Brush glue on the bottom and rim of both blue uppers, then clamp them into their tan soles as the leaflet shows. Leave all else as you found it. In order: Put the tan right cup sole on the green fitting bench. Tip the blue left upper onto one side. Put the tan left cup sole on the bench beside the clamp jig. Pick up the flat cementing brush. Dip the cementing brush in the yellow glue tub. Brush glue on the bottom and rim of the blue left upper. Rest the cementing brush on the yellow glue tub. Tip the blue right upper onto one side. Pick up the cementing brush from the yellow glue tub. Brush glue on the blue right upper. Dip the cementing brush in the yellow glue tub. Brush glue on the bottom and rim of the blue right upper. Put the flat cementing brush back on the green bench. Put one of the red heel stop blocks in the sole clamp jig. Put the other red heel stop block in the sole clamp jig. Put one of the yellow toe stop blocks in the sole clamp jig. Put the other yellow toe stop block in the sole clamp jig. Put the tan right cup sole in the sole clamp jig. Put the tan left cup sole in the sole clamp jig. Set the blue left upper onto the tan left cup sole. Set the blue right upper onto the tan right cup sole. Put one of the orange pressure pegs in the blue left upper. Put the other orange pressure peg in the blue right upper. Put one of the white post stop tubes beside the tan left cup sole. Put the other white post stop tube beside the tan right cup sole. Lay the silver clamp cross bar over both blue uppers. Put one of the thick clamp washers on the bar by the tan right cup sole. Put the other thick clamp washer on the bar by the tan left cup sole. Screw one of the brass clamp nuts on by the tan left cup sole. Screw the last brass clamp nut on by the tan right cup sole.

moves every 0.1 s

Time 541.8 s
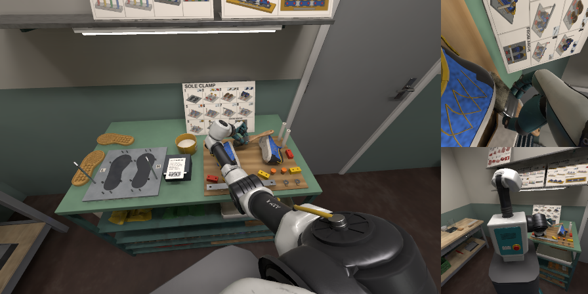C546 R530649411573568497504499600044t515516624i523576625m506574625r490543556l478541551e518615312 E470545

R495495506
R496493506
R496492505
R496490504
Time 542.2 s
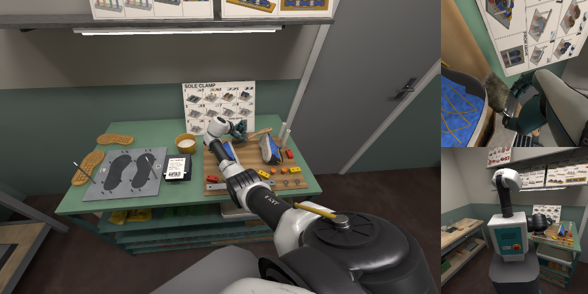C546 R529646414573568497504499600044t515516624i523576625m506574625r490543556l478541551e516611315 E470545

R496490503
R496490502
R496489501
R496489500
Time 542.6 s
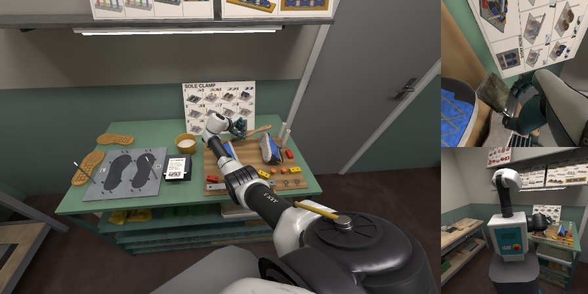C546 R527643415573568497504499600044t515516624i523576625m506574625r490543556l478541551e514609316 E470545

R496489499
R496489497
R497489495
R497489493
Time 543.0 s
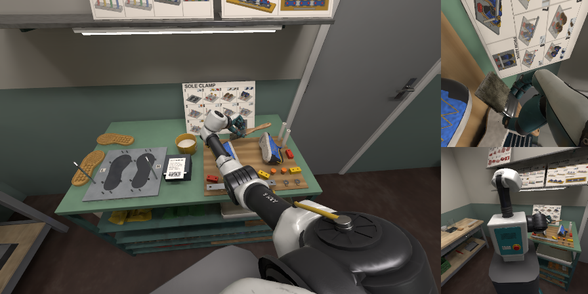C546 R526639415573568497504499600044t515516624i523576625m506574625r490543556l478541551e514609316 E470545

R498490493
R498491492
R500492491
R502492491
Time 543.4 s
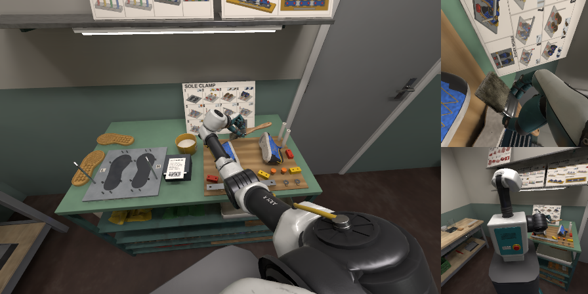C546 R526637412573568498504499600044t515516624i523576625m506574625r490543556l478541551e514611314 E470545

R506490492
R513488496
R517485500
R513489501
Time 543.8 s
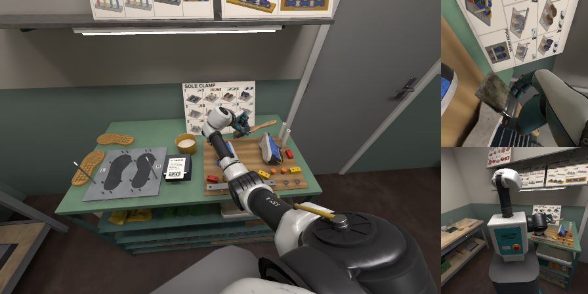C546 R531632411573568498504499600044t515516624i523576625m506574625r490543556l478541551e517613314 E470545

hold
hold
hold
hold
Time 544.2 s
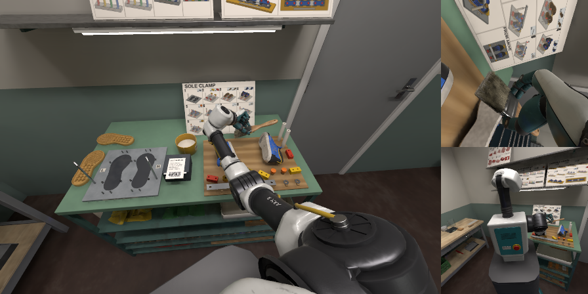C546 R532632411573568497504499600044t515516624i523576625m506574625r490543556l478541551e518613314 E470545

R502500501499496502500
R506504503498491505500
R509508506496486509500
R509509508495481511500
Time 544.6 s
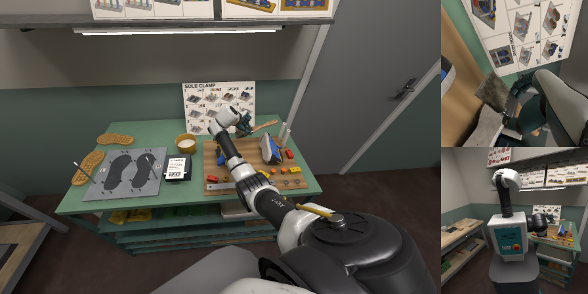C546 R534635414566575505489504599044t515516624i523576625m506574625r490543556l478541551e523615313 E470545

R506509508494474513500i498483497m500488497
R503510507494469514500
R502514503495467514500
R502519498497466513500
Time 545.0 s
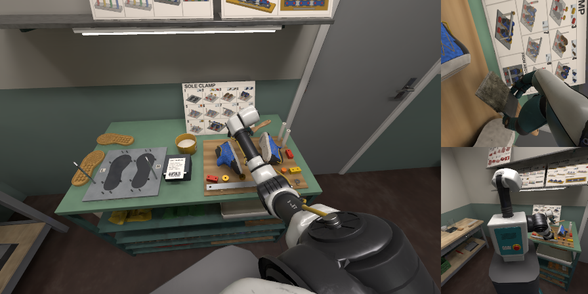C546 R534642417545586523447505585043t514517624i523577626m507574625r490543556l478541551e539617312 E470545

R503521490500466512500
R504520483503467512500
R504516474502470511500
R503512466499474509500
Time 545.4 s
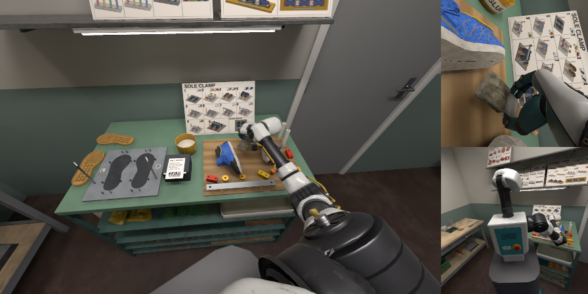C546 R534651410517590539415494553043t514517624i523577626m507574625r490543556l478541551e563616304 E470545

R501512466496479506500
R500515472494485503500
R499518483495492501500
R499520493
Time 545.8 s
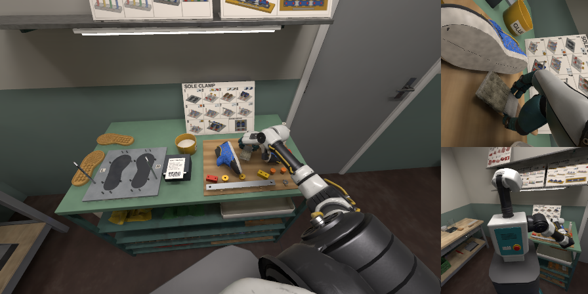C546 R534658401507593536407493537043t514517624i523577626m507574626r490543556l478541551e574613300 E470545

R499514498
hold
hold
hold
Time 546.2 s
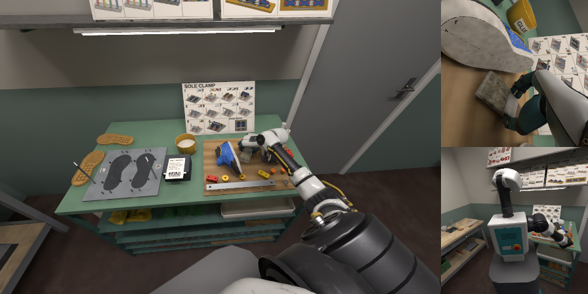C546 R534661401507593535407493537043t514517624i523577626m507574626r490543556l478541551e573614300 E470545

R500498499
R500500499
R500502499
R499503499
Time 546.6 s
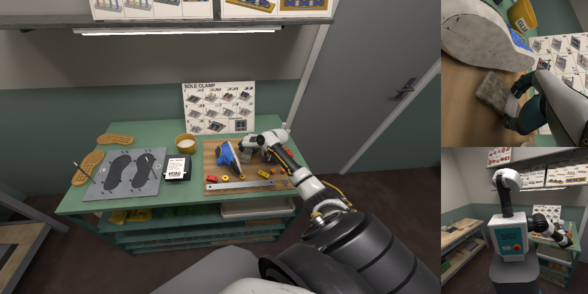C546 R534662401507593535407493537043t514517624i523577626m507574626r490543556l478541551e573614300 E470545

R499502499
R499502499
R499502498t504530492i498482496
hold
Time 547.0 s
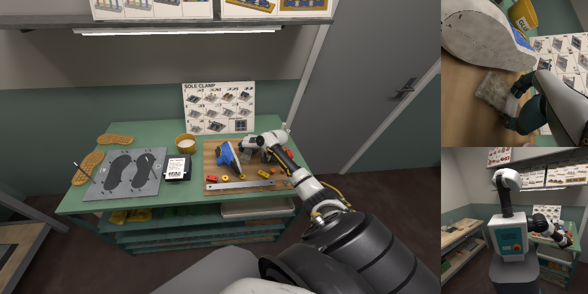C546 R534663401507593536407493537043t514517624i523577626m507574625r490543556l478541551e572615300 E470545

R500498499
hold
hold
hold
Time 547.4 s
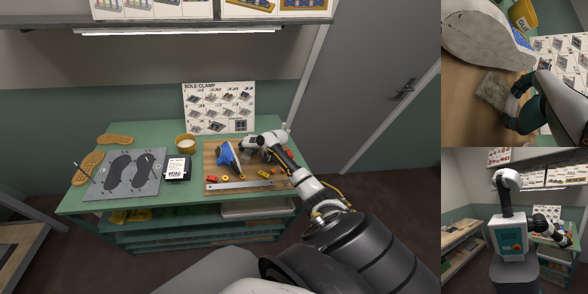C546 R534663401507593535407493537043t515517624i523577626m507574625r490543556l478541551e572615300 E470545

hold
hold
Rt502517497i499490498m500493498
R499498498t500502500i500499500m500499500
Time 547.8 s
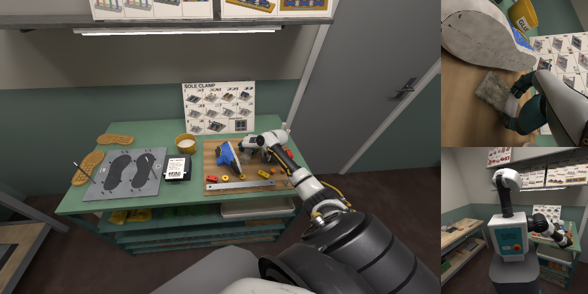C546 R534663401507593535407493537044t515517624i523577626m507574625r490543556l478541551e572615300 E470545

Rt500498500i500502500m500502500
Rt500496500i500504500m500504500
Rt500492500i500508500m500511500r500499502l500499501
Rt501489500i500511500m500513500r500498504l500499504
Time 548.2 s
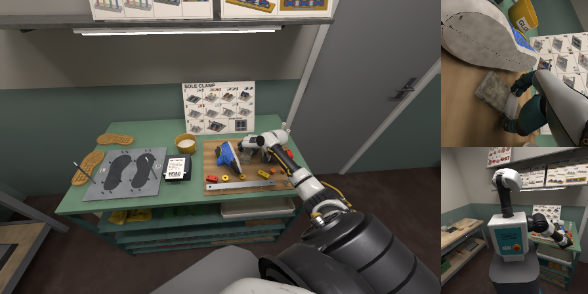C546 R534663401507593535407493537057t514511624i523584626m507581626r490542557l478541551e572615299 E470545

Rt500493500i500506500m500509500r500497505l500499503
Rr500499506l501499505
Rl501500503
Rt500501500r500501504l500500503
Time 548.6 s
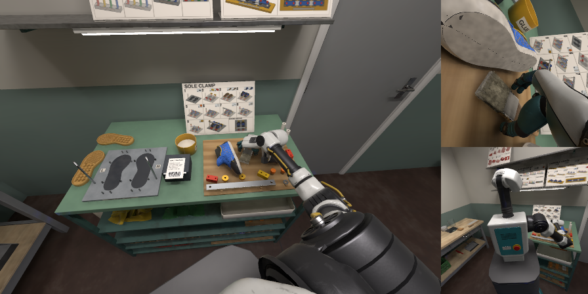C546 R534663401507593535407493537068t515505624i523588626m507588626r490541563l478540557e572615299 E470545

Rr500500502l500500502
Rr500500502
R499497499r500499501l501500501
Rl501500501
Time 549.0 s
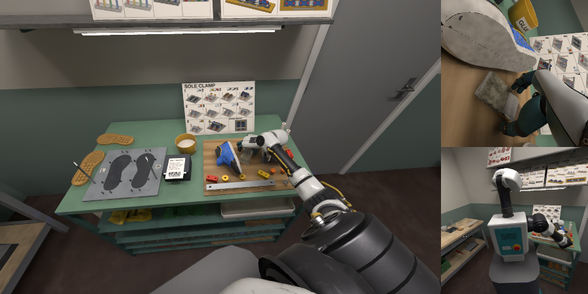C546 R534662401507593535407493537067t515506624i523588626m507588626r490540566l478540558e572615299 E470545

R500492499
R500481499l500499501
R500471500496499501500
R500468501489499502500
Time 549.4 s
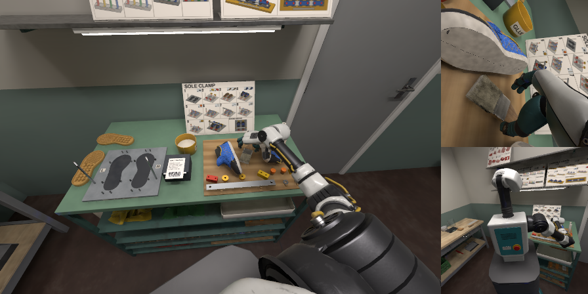C546 R534654401506595532407494536067t515506624i523588626m507588626r490540566l478539559e575612301 E470545

R500471502484500503500
R500477502480500504500
R500481502480499504500
R499485501484499503500
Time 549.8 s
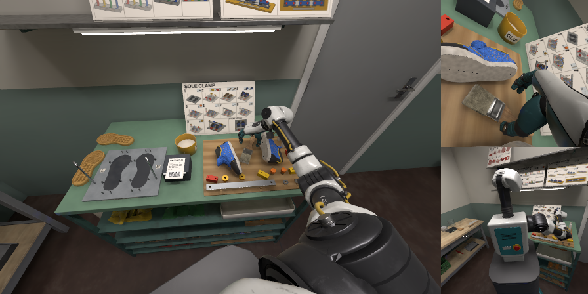C546 R535646401501600506407498537067t515506624i523588626m507588626r490540566l478539560e569606312 E470545

R499491499491499502500
R500495498496500501500
hold
hold
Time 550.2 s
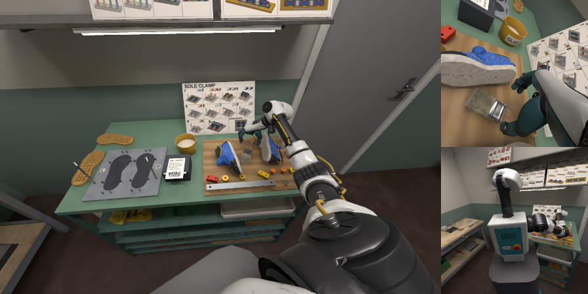C546 R535645401499600500407499537067t515506624i523588626m507588626r490540566l478539560e566604316 E470545

hold
R499511499
R499524500
R499531499
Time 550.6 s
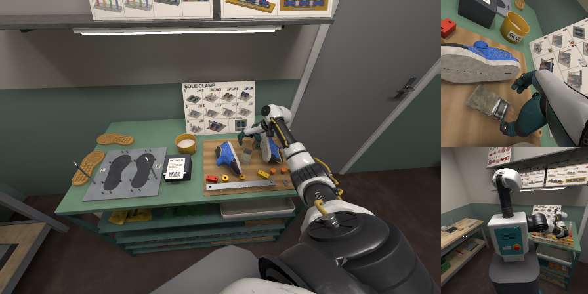C546 R535652401499600499407499537067t515506624i523588626m507588626r490540566l478539559e564605315 E470545

R499530499
R499527499
R499522499
R499512498
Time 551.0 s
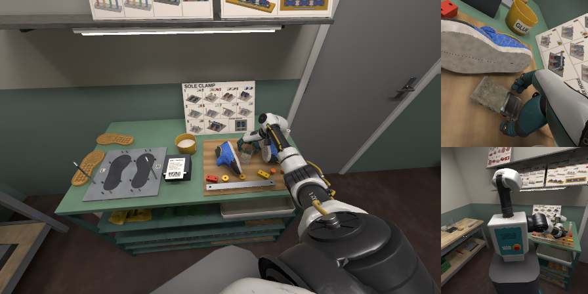C546 R534663401499600499407499537067t515506624i523588626m507588626r490540566l478539560e559607316 E470545

hold
hold
hold
hold
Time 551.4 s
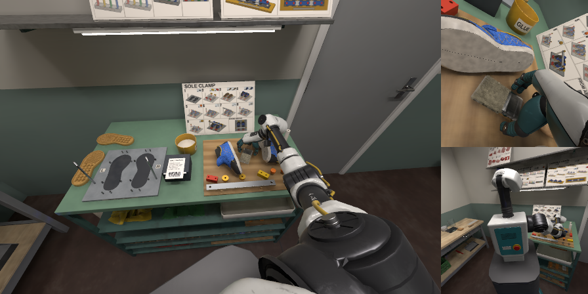C546 R534663401499600500407499537067t515506624i523588626m507588626r490540566l478539559e559608315 E470545

R500499499
R500501499
R500502499
R500502498
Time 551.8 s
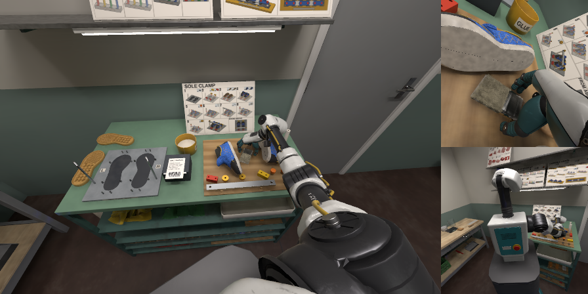C546 R535664401499600500407499537067t515506624i523588626m507587625r490540566l478539559e559607316 E470545

R500498498
Rm499500500
hold
hold
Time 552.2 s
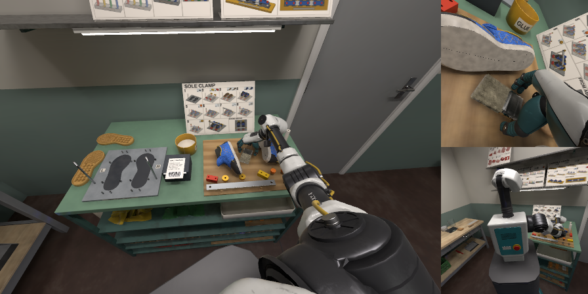C546 R535664401499600500407499537067t515506624i523588626m506587625r490540566l478539559e559607316 E470545

hold
hold
Rt500505500i501497500m500495500
hold
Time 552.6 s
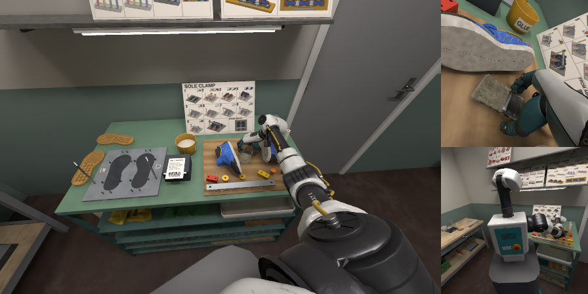C546 R535664401499600500407499537063t515508624i524586626m506586625r490540566l478539560e559607316 E470545

Rt500505500i500497500m500495500
Rt500505500i500496500m500495500
Rm500495500
Rt500504500i500496500m500495500
